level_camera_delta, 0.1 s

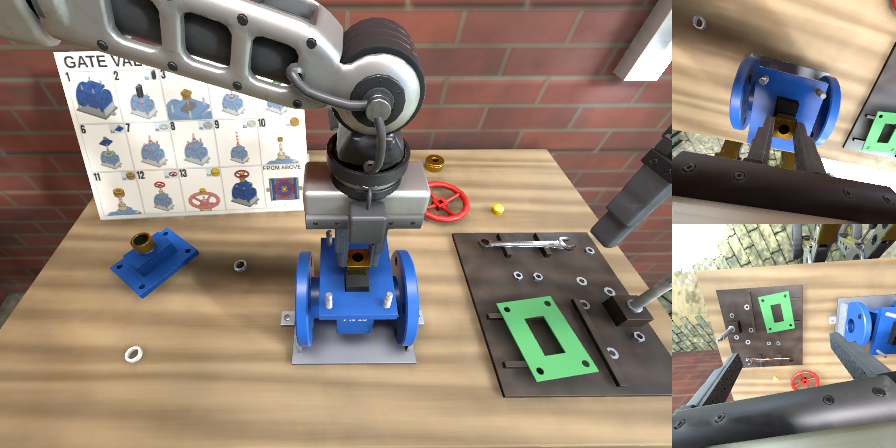R 285 202 182, 0 100 0, -98 0 -18, 110. L 26 310 224, 0 100 0, 100 0 1, 25. Base. Head 0 49. Camera 476, 0 75 66, 100 0 0

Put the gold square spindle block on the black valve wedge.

R500500500 L500503500500500500492
